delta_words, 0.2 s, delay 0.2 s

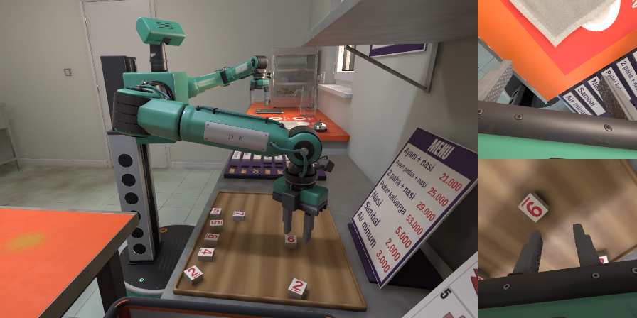R 127 354 523, 0 100 1, 73 1 -68, 40. L 108 170 1490, 0 100 0, 58 0 -81, 110. Base. Camera 424, -1 32 95, 100 2 0

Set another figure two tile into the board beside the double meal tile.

R left 16 down 6 near 98 ccw 10 L right 0 B500500500
